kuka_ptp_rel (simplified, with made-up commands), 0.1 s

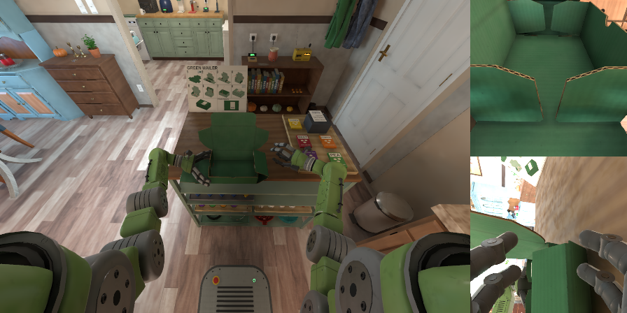R joints 26 -16 74 31 102 -91 107, 619 -199 1003, 63 74 -25, 1 -32 -95, 56, tips 18 -36 147, 18 36 146, -18 36 147, -18 -36 146. L joints 18 27 29 22 115 -130 28, 579 118 929, -2 -95 -31, -100 2 0, 126, tips 18 89 137, 18 -90 137, -18 -90 137, -18 90 136. Torso joints 739. Base. Head 0 50. Camera 111 -1 1581, 64 0 -77, 0 -100 0

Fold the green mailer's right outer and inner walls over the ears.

R: PTP_REL {A1 -1.47, A2 -0.45, A3 -0.93, A4 0.26, A5 -0.41, A6 2.04, A7 -1.51}
R: GRIP(55.6)
L: PTP_REL {A1 0.03, A2 -0.03, A3 0.04, A4 -0.01, A5 0.01, A6 -0.05, A7 0.02}
